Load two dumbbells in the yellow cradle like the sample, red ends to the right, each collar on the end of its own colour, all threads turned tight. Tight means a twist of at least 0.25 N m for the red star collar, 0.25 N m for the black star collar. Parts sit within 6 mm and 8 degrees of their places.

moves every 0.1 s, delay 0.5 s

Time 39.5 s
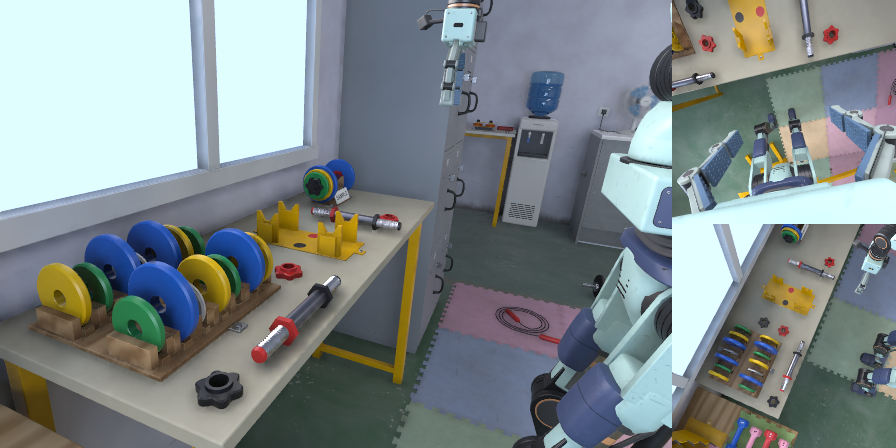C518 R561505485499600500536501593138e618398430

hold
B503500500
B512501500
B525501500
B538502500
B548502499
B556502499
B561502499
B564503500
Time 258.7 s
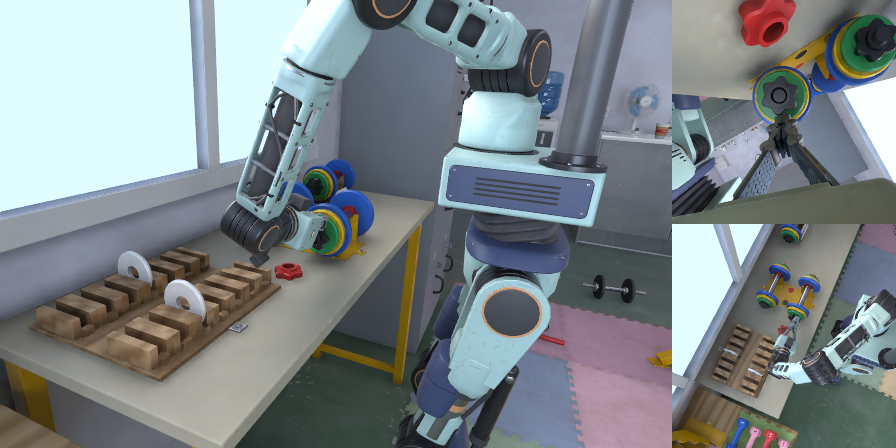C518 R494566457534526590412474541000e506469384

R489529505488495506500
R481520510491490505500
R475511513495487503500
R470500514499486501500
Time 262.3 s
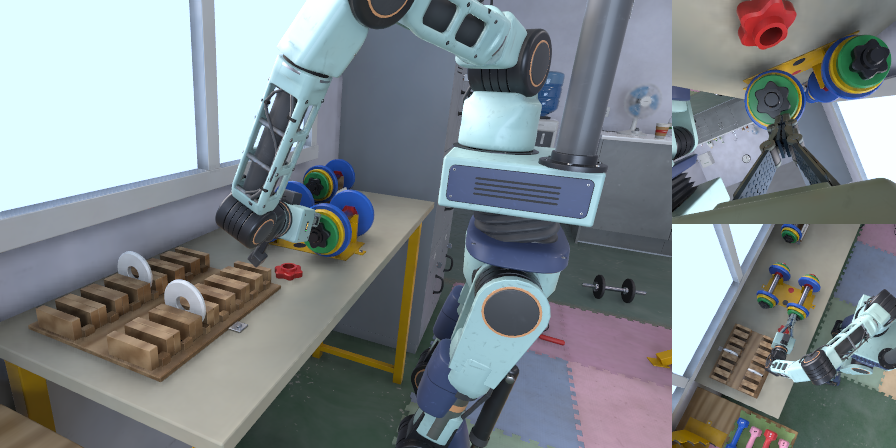C518 R493566459537527589409488541000e505469386

R486492505492495498526
R483497506489495497500
R485499505490495497540
R490500503494496498540
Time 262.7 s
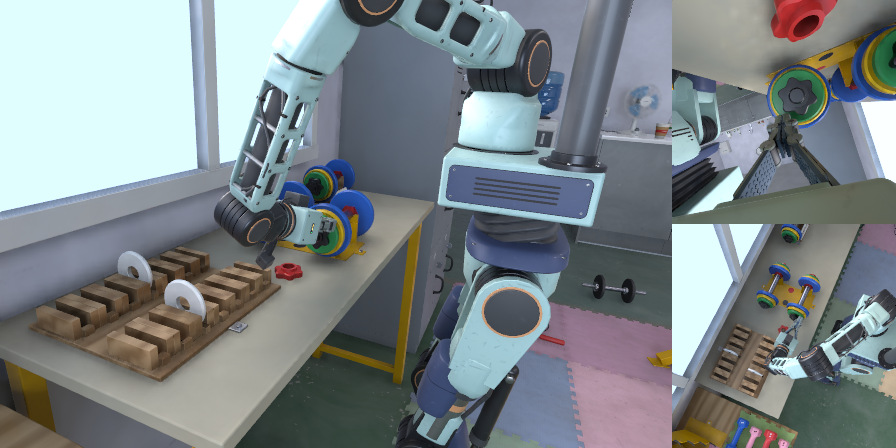C518 R498566458544529585412492548000e504467387

R496500501498499499540
R500500500500500500532
hold
hold
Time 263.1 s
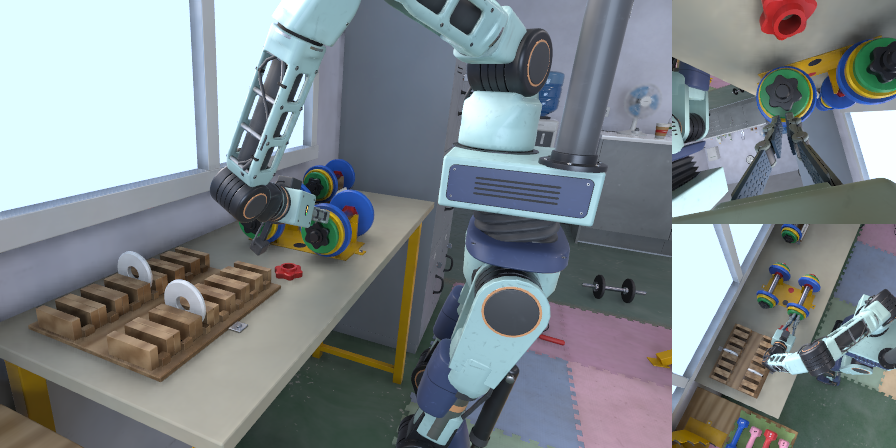C518 R491564460539539584409502541022e503459392

hold
hold
hold
hold
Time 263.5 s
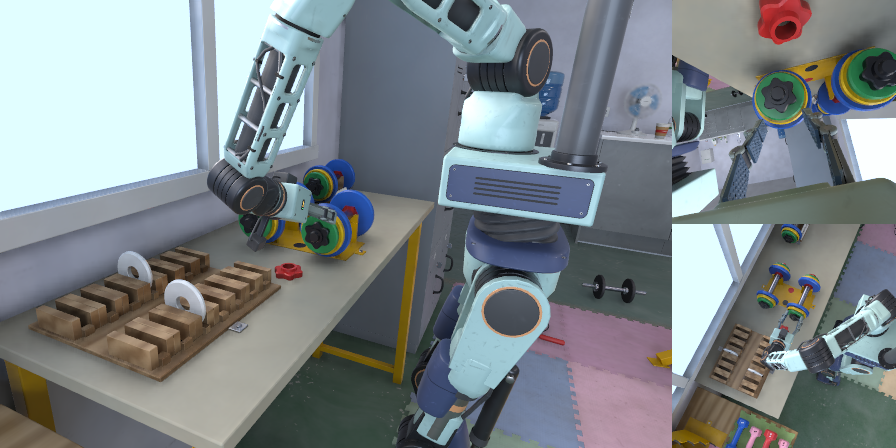C518 R490564460538540583408503540068e503458393

R500512500500500501500
R500523500500500502500
R500528500501500502500
R500526500
R500516500
hold
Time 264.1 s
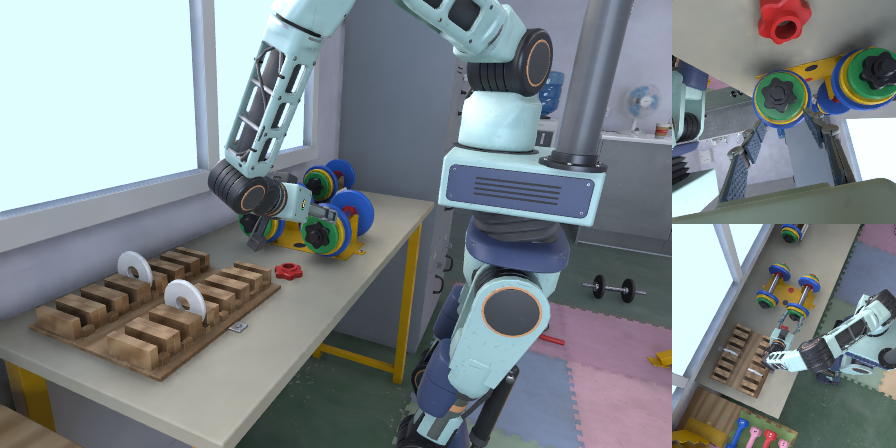C518 R490565460538541583408502540068e503459393

hold
R500499499499500500467
hold
R500500500
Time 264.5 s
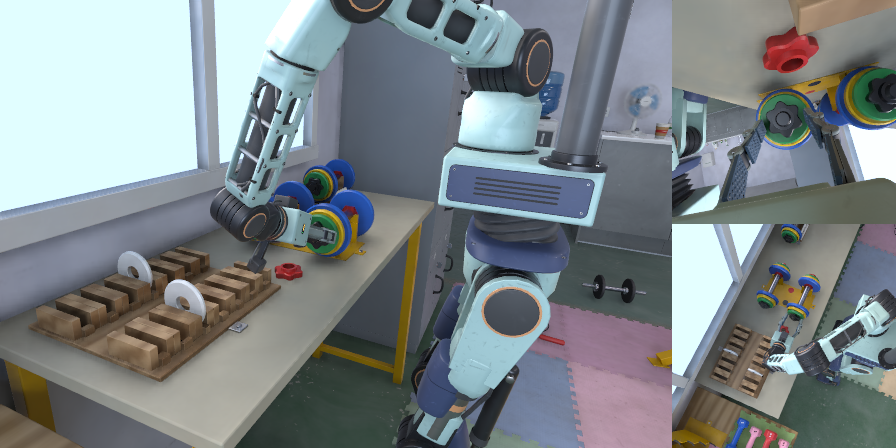C518 R490576461537540584409500540068e500468392

hold
hold
hold
R500500500501500501500
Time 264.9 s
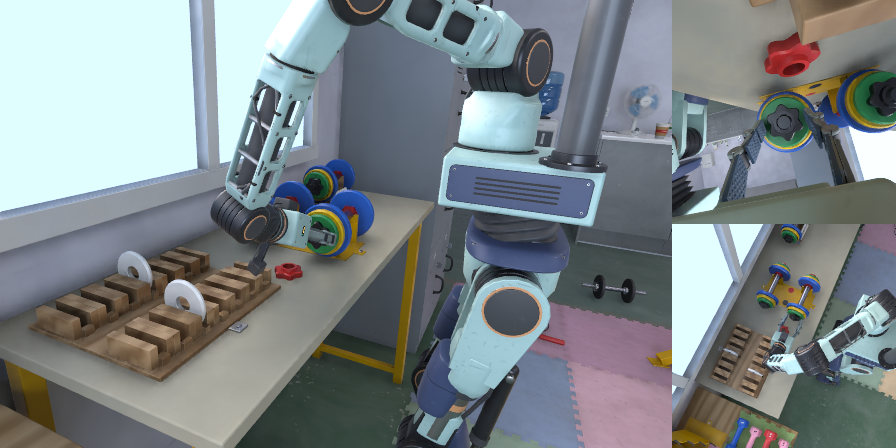C518 R490575460537541583408501540061e500468392

R500500500502500504500
R500500500503500507500
R500500500504500511500
R501500500506500513500
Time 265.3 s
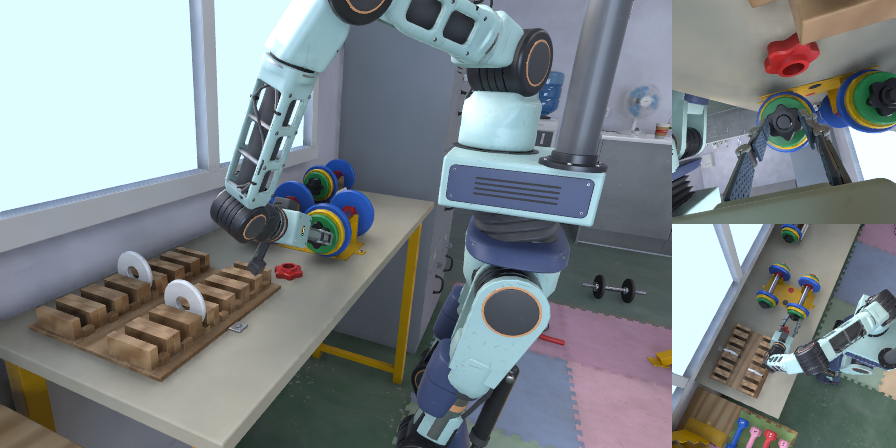C518 R490575460537541583408501540051e500468392

R501500500506500514500
R501500500506500514500
R500500500506500514500e516509481
R500500500506500514500
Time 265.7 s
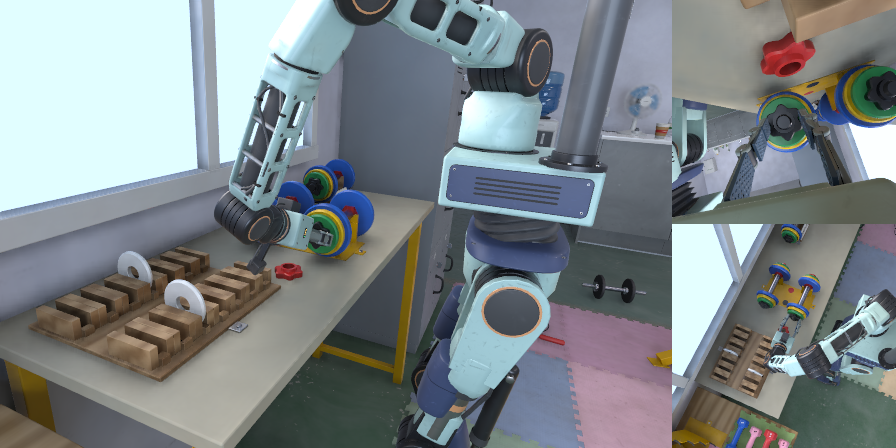C518 R490575460533541585409490540051e503468389

R500500500507500514500
R500500500507500514500
R500500500506499514500
R500500500507499515500
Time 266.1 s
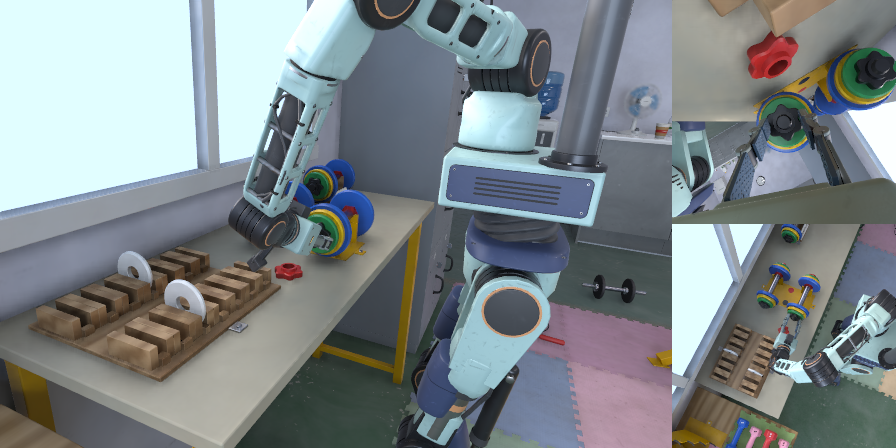C518 R491576460525539589414467539051e509470381

R500500500507499514500
R499500500505500511500
R499501500503499506500
hold
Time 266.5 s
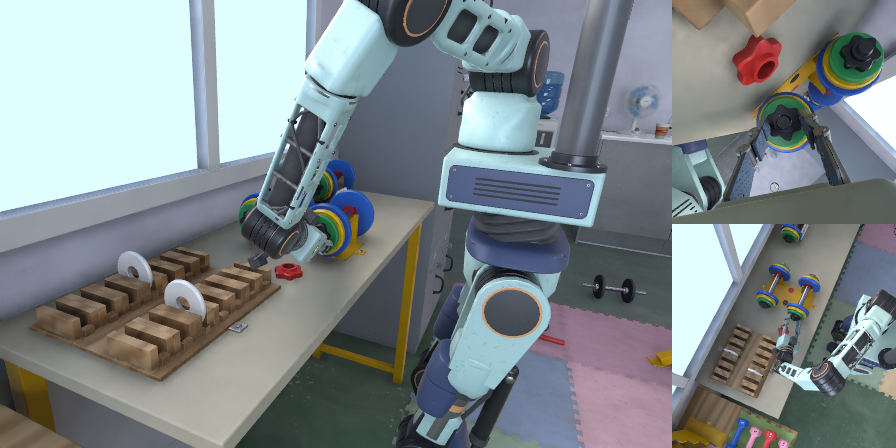C518 R491576460518536592422449535051e515474375

hold
hold
hold
R499501501502499503518
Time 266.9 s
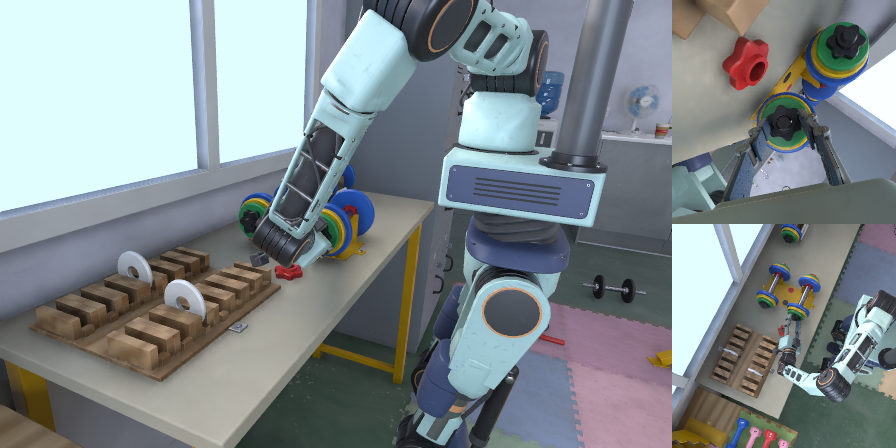C518 R491576460514533593429437532051e519477371

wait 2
R500500500
R500500499500500500500
hold
R500500500
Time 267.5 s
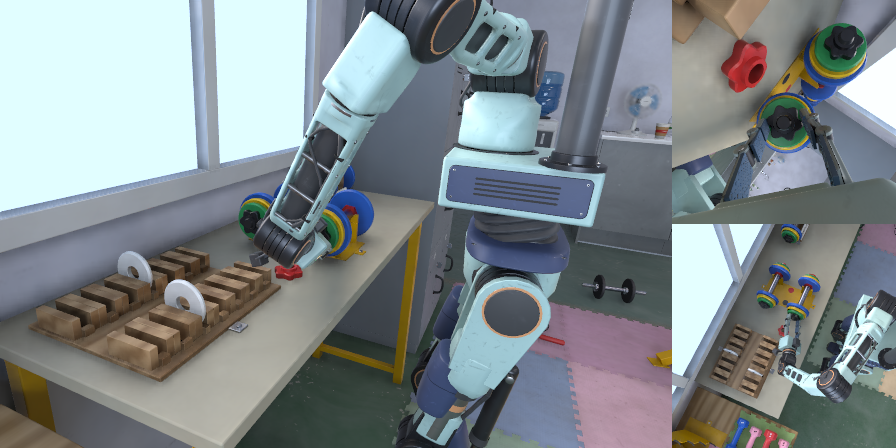C518 R491576460513532594430436532066e519478371

hold
hold
R500496495
R500493490500501501503
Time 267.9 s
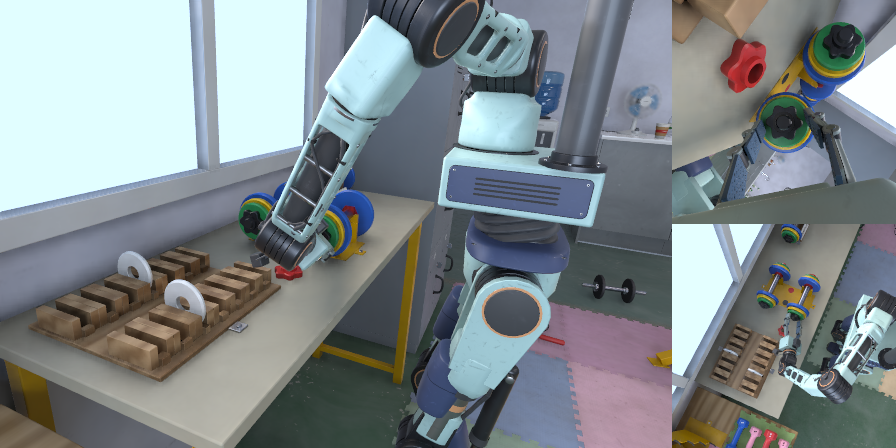C518 R491576460513532594430435531069e520479370

R499492487499504508500
R497492488498508516500
R496495492498512523500
R495499497498516527500
R494501499498517528500
R494501499498518528500
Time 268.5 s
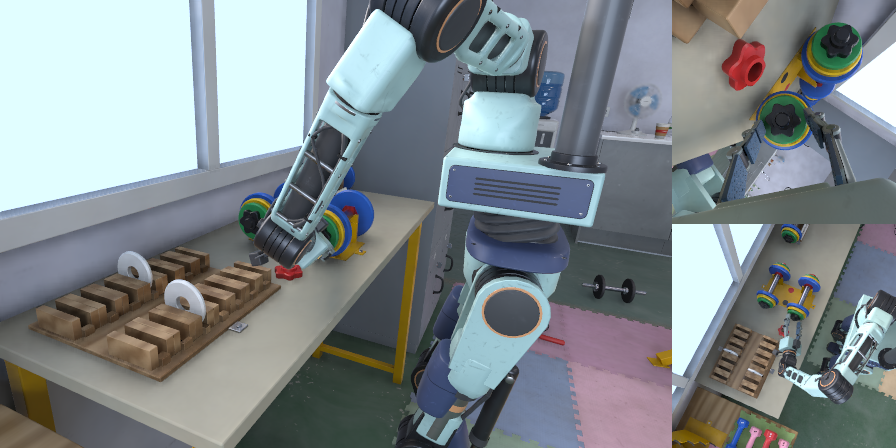C518 R491574457513532594432434532072e521476370

R495501499498518527500
R495501499499519527505
R495500499500520526500
R495501499500521526500e497500502
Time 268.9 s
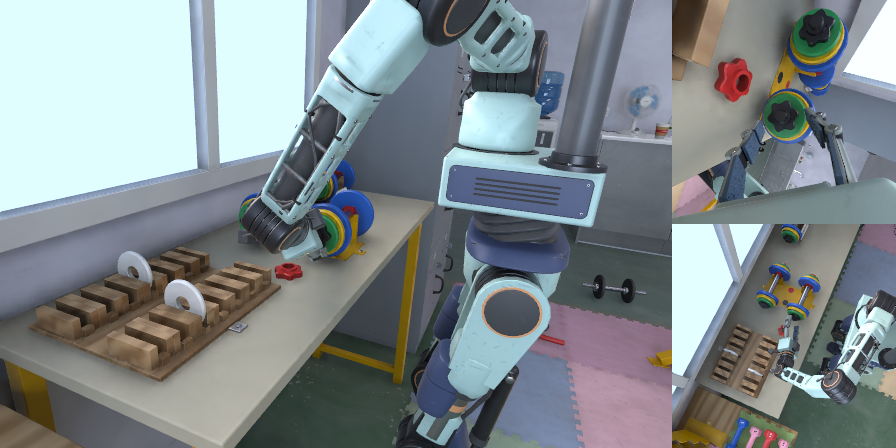C518 R489572454518540590467417544072e521472370

R494501499500522525500e497499502
R494501498500522524500
R495501499501523523500
R495501499502524523500
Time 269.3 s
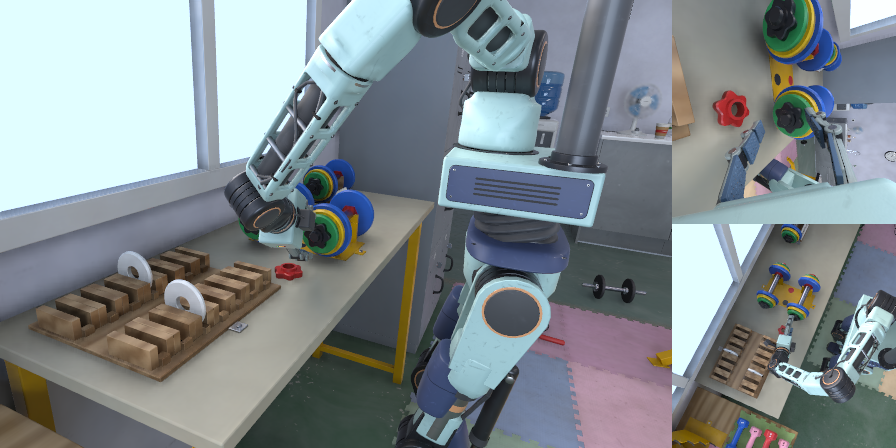C518 R487573454524551583516414548076e520471371

R495501499502524522500
R494500499503525522500
R494501499503526520500
R495501498503527519500
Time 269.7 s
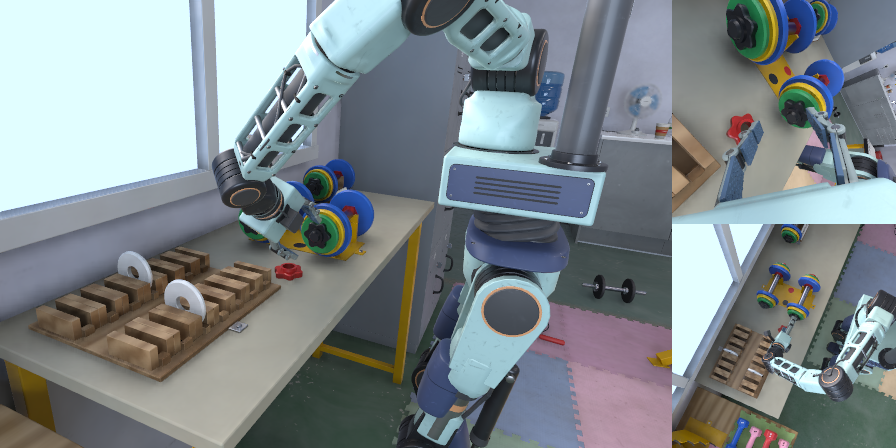C518 R484573453530561574560428534077e518470373

R495501499504527519500
R495501498504527518500
R494501498504528517500
R494501499505529516500e492506506
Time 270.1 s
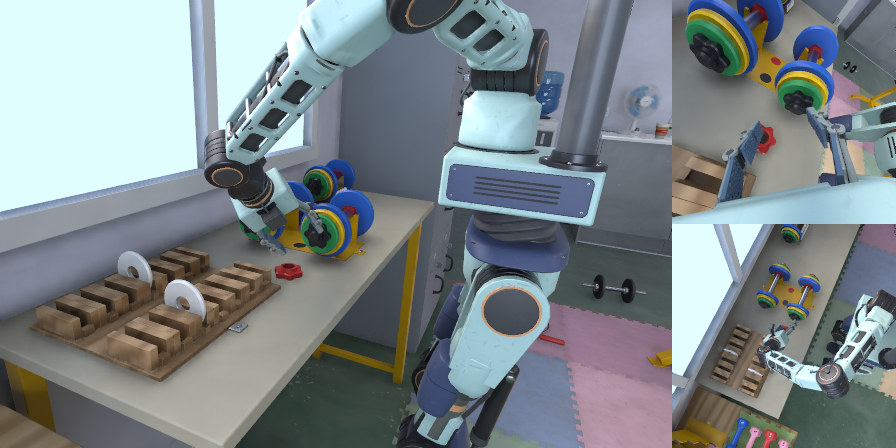C518 R482573453535568564588452503077e516470375

R495501499505528514500e492507506
R496501499504525512500e492504507
R497504499503516508500
R498506500501508504500
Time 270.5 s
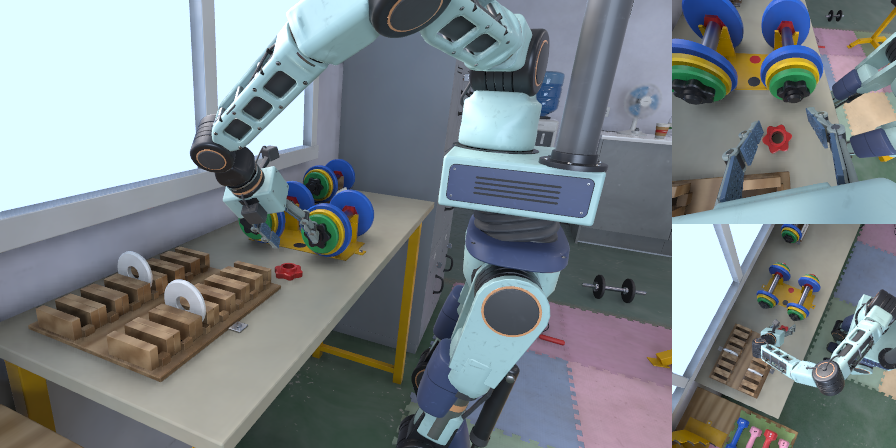C518 R480574452539575553590478463077e512471378

R500506500
R500504500500501500500
hold
hold
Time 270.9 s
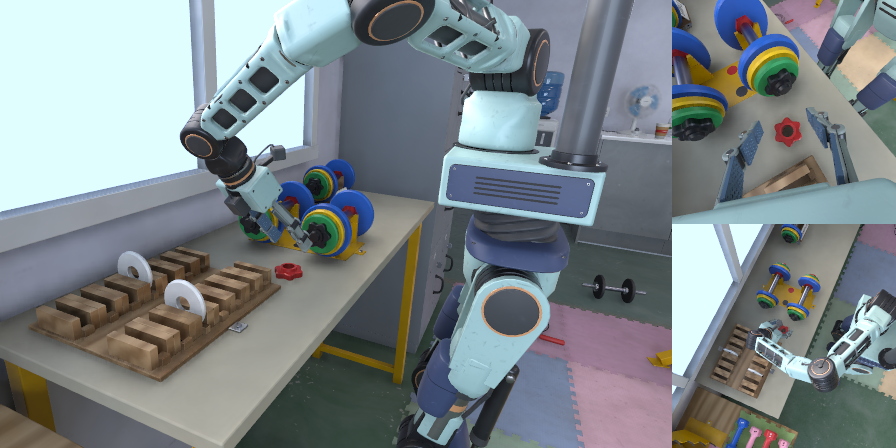C518 R477574451543580541571498430077e509474380

hold
hold
hold
R500506499
